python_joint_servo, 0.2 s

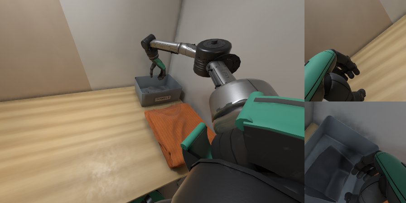R joints 116 53 -118 57 -98 96 -60, 556 -531 189, 14 13 -98, -46 -87 -19, 38, tips 15 20 124, 21 73 125, 4 73 125, -12 74 121, -28 75 109. L joints 38 89 -29 119 82 -34 9, 521 294 225, 32 -14 -94, -85 40 -35, 31, tips 15 -24 124, 21 -69 125, 4 -69 125, -13 -70 122, -28 -72 109. Torso joints 247. Base. Head -43 35. Camera 117 -60 508, 52 -55 -65, -68 -73 8
right.servo_j([2.019, 0.923, -2.052, 1.003, -1.714, 1.680, -1.039])
right.gripper.move(0.038)
right.move_thumb(0.015, 0.020, 0.124)
right.move_index(0.021, 0.073, 0.125)
right.move_middle(0.004, 0.073, 0.125)
right.move_ring(-0.012, 0.074, 0.121)
right.move_little(-0.028, 0.075, 0.109)
left.servo_j([0.659, 1.557, -0.513, 2.084, 1.426, -0.601, 0.158])
left.gripper.move(0.031)
left.move_thumb(0.015, -0.024, 0.124)
left.move_index(0.021, -0.069, 0.125)
left.move_middle(0.004, -0.069, 0.125)
left.move_ring(-0.013, -0.070, 0.122)
left.move_little(-0.028, -0.072, 0.109)
torso.move(0.247)
base.move(0.000, 0.000, 0.000)
head.move(-0.749, 0.618)

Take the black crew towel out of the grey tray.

right.servo_j([1.988, 0.957, -2.058, 0.968, -1.726, 1.635, -1.076])
right.move_little(-0.028, 0.076, 0.109)
